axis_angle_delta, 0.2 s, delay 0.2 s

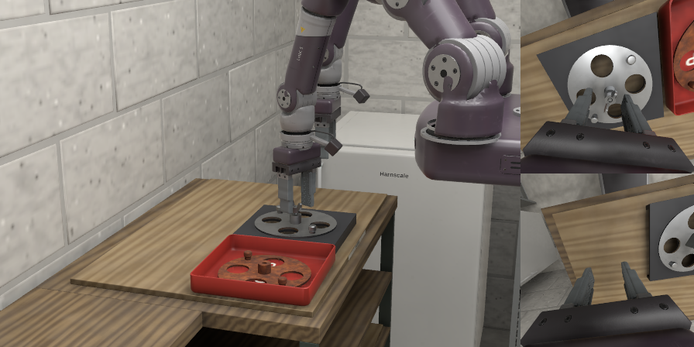R 393 -213 141, -1 0 -100, 0 100 0, 50. L 398 1 80, -1 0 -100, 46 89 0, 52. Base. Camera -52 1535 601, 31 -91 -27, -95 -32 -1

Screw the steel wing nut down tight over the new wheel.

right position: 0.0 0.0 0.0
left position: 1.2 -2.5 0.7
base: 0.0 0.0 0.0
